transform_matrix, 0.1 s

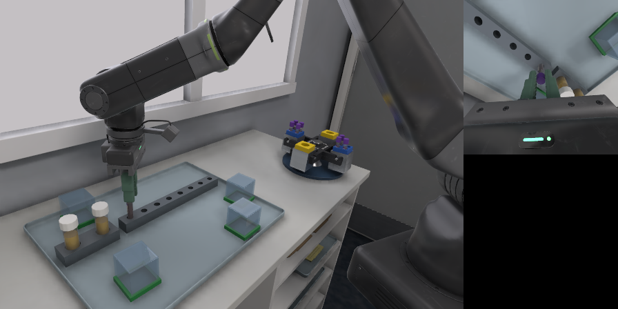R 432 508 911, 0 0 -100, -93 36 0, 14. Base. Camera -130 561 1264, 81 -41 -42, -41 -91 8
matrix: -0.359 -0.933 0.000 0.432 -0.933 0.359 -0.002 0.508 0.002 0.000 -1.000 0.911; gripper: 0.014
base: 0.000 0.000 0.000

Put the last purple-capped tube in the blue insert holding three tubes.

matrix: -0.359 -0.933 0.001 0.432 -0.933 0.359 -0.001 0.506 0.001 -0.001 -1.000 0.936; gripper: 0.009
